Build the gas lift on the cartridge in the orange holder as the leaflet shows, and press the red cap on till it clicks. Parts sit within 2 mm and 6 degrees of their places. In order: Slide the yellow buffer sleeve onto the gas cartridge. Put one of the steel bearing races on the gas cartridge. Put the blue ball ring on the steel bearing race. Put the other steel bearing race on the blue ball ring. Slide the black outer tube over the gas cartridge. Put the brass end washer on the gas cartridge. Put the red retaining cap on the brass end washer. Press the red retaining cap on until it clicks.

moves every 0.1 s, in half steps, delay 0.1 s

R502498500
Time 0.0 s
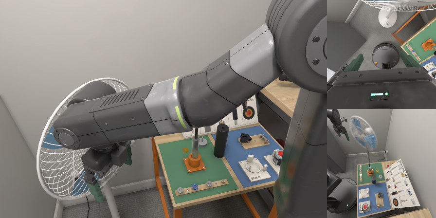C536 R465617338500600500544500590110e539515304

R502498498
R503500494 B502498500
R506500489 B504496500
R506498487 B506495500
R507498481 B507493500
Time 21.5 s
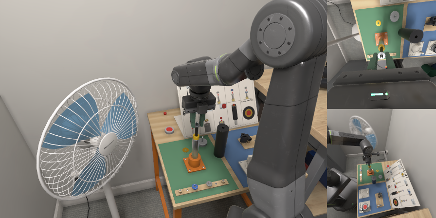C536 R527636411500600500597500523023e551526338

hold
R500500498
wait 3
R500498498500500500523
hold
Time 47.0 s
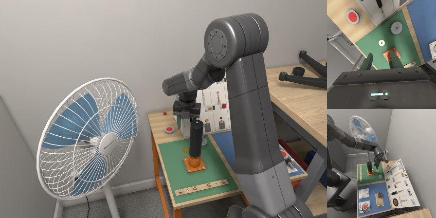C536 R519661434500600500596500473051e537539366

R501594496500522500500
R500584498500518500500
R500564498
R502542498
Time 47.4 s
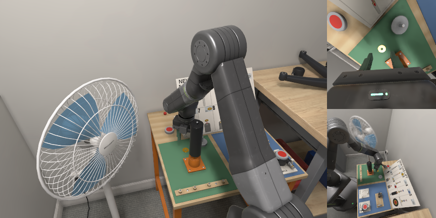C536 R519682434500600499591500459051e530549379

R501520496502500500500
hold
R500498498
hold
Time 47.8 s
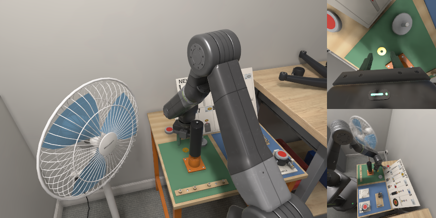C536 R519685433500600500591500459051e529551380

hold
hold
R500496498
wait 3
R502510498
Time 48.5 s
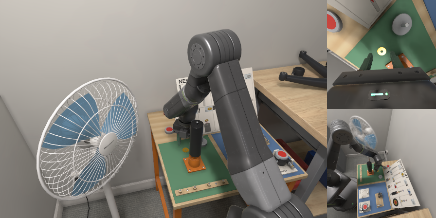C536 R519684433500600500591500459051e529551380

R504522499
R502526498
R500522498
R500518498
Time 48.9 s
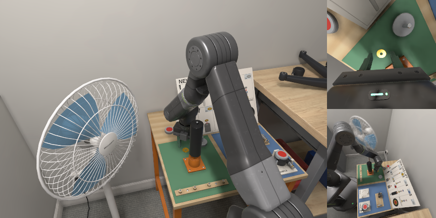C536 R519689434500600500591500459051e528554383

R502516498
hold
hold
R500502498500500500460
R500502498500500500460
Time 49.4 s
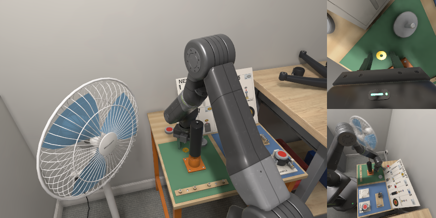C536 R519691434500600500591500459051e527555384

R500502498500500500460
R501502496500500500463
hold
hold
R500500498
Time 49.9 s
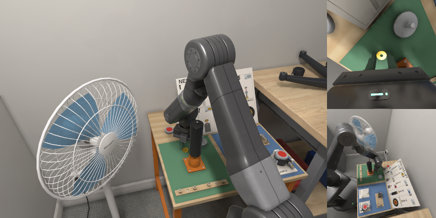C536 R519691434500600500591500459029e527555384

R500486498
R500466498
R500436498500494500500
R500412502500488500500
R499400506500482500500
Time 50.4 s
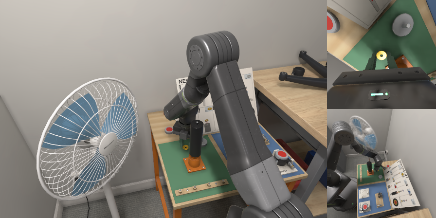C536 R519682434500600500592500462029e531548377

R497396506500478500500
R497394508500476500500
R497394506500476500500
R500396500500474500500
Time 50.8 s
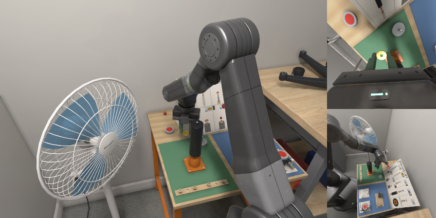C536 R519663435500600500597500475029e535541369

R503396490500474500500
R510398475500474500500
R514404460500472500500
R519412444500472500500
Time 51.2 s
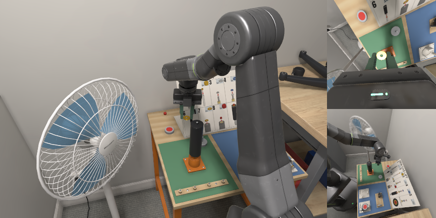C536 R520641434500600500600500494029e541534358

R522424433500472500500
R527436425500474500500
R527448427500478500500
R521462442500484498500
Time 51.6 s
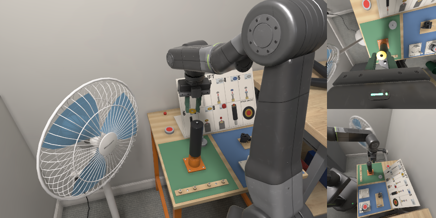C536 R524624421499600501599500515029e550527340

R512476459498490498500
R505488479498494500500
hold
hold
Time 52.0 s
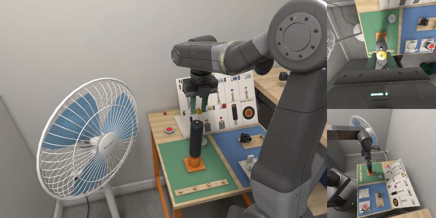C536 R527618411500600500597500524029e555525330

hold
hold
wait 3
R500514500
R498528500
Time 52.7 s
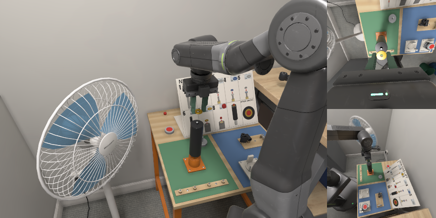C536 R527619412500600500597500524029e555525330

R498540500
R498540500
R500534498
R500526498
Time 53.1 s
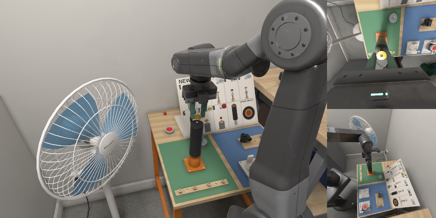C536 R527627412500600500597500524029e553525334

R500520498
R500518498
R500516500
R498514500
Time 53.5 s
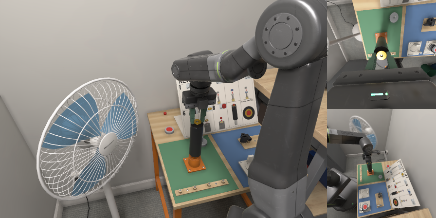C536 R527631412500600500597500524029e552526336

R498508498
R500502498
hold
hold
